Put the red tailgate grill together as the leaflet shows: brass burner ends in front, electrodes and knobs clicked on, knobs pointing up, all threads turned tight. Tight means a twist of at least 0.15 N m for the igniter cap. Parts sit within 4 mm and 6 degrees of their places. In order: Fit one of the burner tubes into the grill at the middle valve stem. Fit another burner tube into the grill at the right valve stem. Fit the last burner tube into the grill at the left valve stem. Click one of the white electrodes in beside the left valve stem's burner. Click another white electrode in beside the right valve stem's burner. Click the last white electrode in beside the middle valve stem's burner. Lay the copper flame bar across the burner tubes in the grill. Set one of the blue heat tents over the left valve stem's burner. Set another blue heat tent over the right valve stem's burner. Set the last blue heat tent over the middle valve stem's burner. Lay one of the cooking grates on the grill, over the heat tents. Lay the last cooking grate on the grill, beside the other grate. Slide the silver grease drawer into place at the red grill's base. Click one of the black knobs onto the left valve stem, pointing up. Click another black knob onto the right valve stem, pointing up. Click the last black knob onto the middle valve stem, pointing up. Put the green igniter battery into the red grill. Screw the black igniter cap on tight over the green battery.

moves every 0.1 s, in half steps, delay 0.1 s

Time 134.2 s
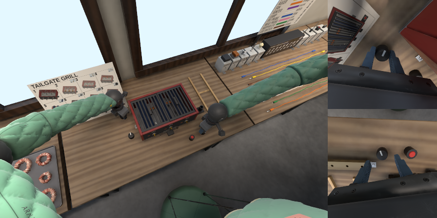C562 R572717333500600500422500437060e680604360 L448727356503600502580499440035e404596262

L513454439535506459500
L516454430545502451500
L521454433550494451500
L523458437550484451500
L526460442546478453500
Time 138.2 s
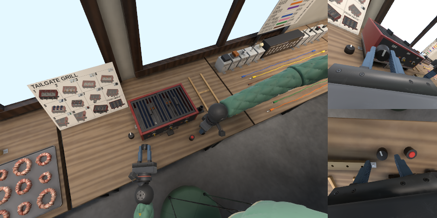C562 R572717332500600500422500437060e680604360 L488702303493498600594466506034e494697122

L560524523494460519500e623530543
L559526536491458522500e583532563
L543520539492468517500e551530566
L520512532495480512500e536520552
L506504517497492506500e523512532
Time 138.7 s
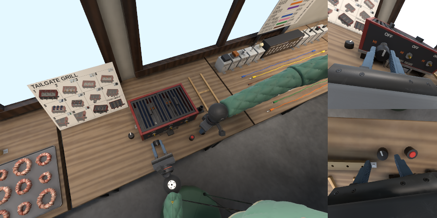C562 R572717333500600500422500437060e680604360 L502708311463500593591483537034e523704133

hold
hold
L498496496
L497498500
L493498513
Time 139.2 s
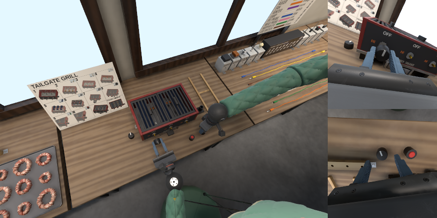C562 R572717332500600500422500437060e680604360 L502708312461500592591484539034e526705136

L490496520
L488496522
L489498517
L492498514
L492498514
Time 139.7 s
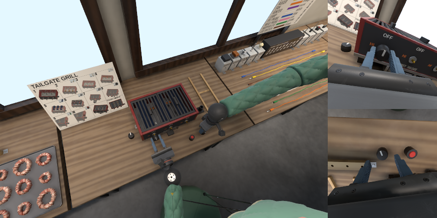C562 R572717333500600500422500437060e680604360 L500708317461500592591484539034e525707140

L492498517
L491498516
hold
L493498507
L498498496
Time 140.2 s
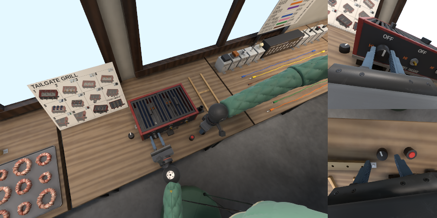C562 R572717332500600500422500437060e680604360 L499708320461500592591484539034e524709143

L502498489
L504498487
L504498487
hold
hold
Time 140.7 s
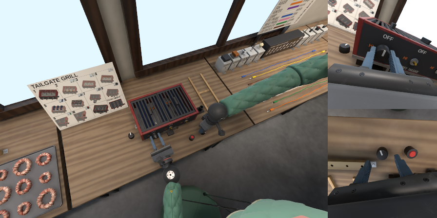C562 R572717333500600500422500437060e680604360 L499708320461500592591484539034e524708143

hold
hold
R500520497
R500542497
R501546496
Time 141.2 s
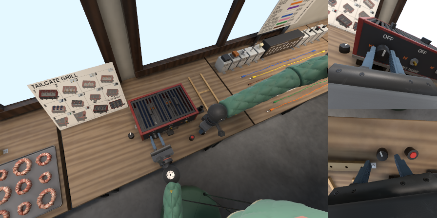C562 R572720332500600500422500437060e679605360 L499708320461500592591484539034e524708143

R500536497
R500528497 L502498491
R500520497500500500460 L500496494500500500513
R500508497500500500460 L500496497
R499502499501500499460
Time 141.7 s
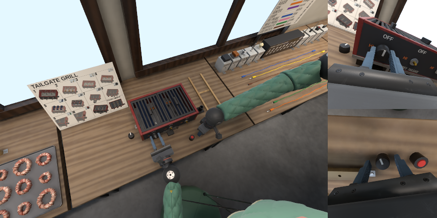C562 R572729332500600500422500437060e677611359 L499708320460500592591484539042e524708143

R499500499501500499460 L500500497
R499498499500500500465
hold
R499496499499502501500 L500498494
R497486497496508507500 L509498473
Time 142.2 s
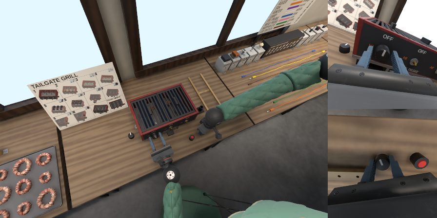C562 R572729332500600500422500437035e677611359 L499708320460500592591484539047e524708143

R495474493492514512500 L515496451500500497500
R494472489487520518500 L498492446495498487500
R492480488484524520500 L474486454491498478500e446490470
R490484491482526522500 L463484463488498472500
R490488493487522518500e533494484 L468490473488500475500
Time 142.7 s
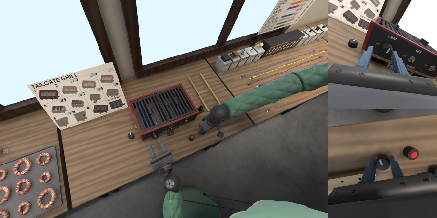C562 R571724331486598490414483452035e686610356 L498706309460509591588476541047e522705134

Re507482501 L482496487
Re488474513
R499496499500500500500e485472516
R500496497499500501500e484474515 L500494497499498499512
R495492493491512510500e515498492 L480490490492496482500
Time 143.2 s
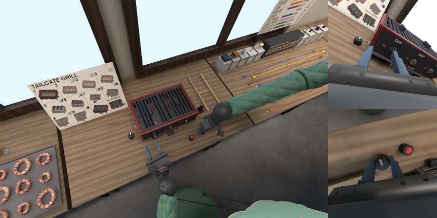C562 R570723331479597487412476459035e688606356 L494706307461516591586471542047e510704131

R488486489482528522500 L455486481483492462500
R484482488474538531500 L441486478475488450500
R481478488472542537500 L438488484471484443500
R480476490471546541500 L436486493468478440500
R478478491472546542500 L441488500466474439500e463526588
